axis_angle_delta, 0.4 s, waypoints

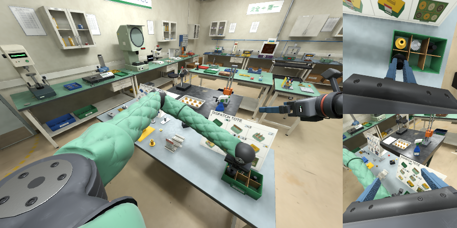R 673 -64 525, 56 63 -54, 76 -65 4, 110. L 636 -33 126, 29 -2 -96, -9 -100 0, 17. Base. Camera 138 48 758, 67 47 -57, 57 -82 -1

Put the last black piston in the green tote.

right position: -0.1 0.2 0.0; rotation: -0.72 -0.66 0.24 0.1
left position: 0.1 -0.2 -0.4; rotation: -0.30 0.04 0.95 0.7; gripper: 0.0
base: 0.0 0.0 0.0
